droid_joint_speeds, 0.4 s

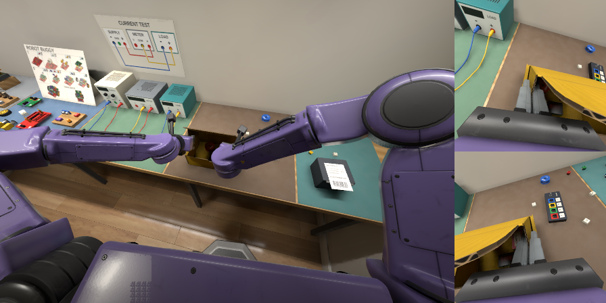R joints 126 -1 52 112 41 79 108, 507 15 972, 76 -10 -64, -15 -99 -4, 6. L joints 128 60 38 132 18 58 78, 529 213 974, 76 -8 -64, -7 -100 4, 6. Torso joints 755. Base. Camera 122 9 1462, 59 7 -80, 12 -99 0

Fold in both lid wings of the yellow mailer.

[0.00, 0.01, 0.01, 0.00, 0.01, 0.00, -0.01, 0.68, 0.00, 0.00, 0.00, 0.00, 0.00, 0.00, 0.00, 0.96, 0.000, 0.000, 0.000, 0.000]
